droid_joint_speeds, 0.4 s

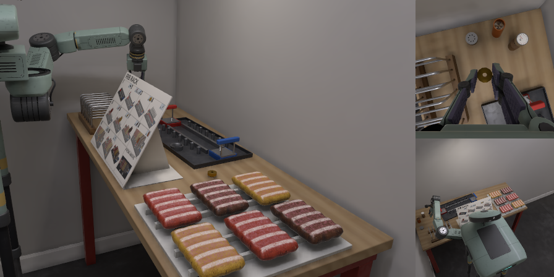R joints -84 112 81 94 89 98 -90, 666 363 146, 7 36 -93, 98 -18 0, 28. Torso joints 611. Base. Camera 220 -1286 505, 42 84 -34, 90 -43 5

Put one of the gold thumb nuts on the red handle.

[0.86, 0.17, 0.28, -0.69, -0.26, 0.49, -1.26, 1.00, 0.000, 0.000, 0.000, 0.000]
